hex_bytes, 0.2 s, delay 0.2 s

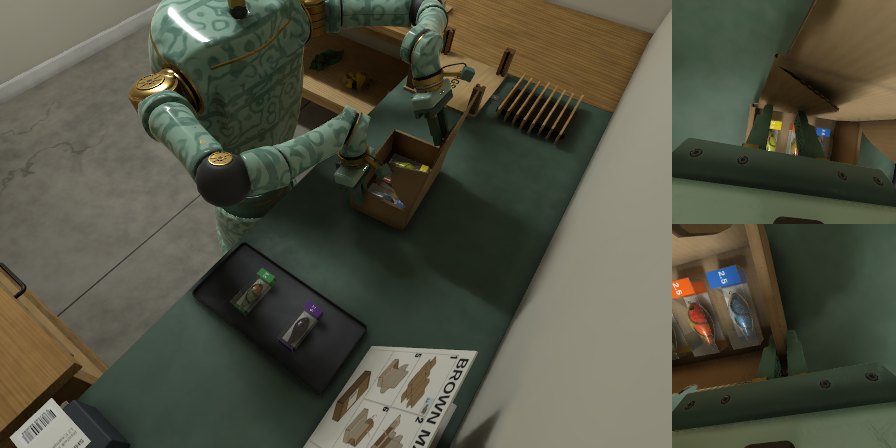R 61 766 604, 15 98 -9, -51 0 -86, 9. L 255 666 712, 34 86 -39, -55 -15 -82, 30. Base. Camera 817, 0 82 57, 100 0 0

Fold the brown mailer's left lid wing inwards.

800800800800800800FFF6BD821706800800800BA5800800800
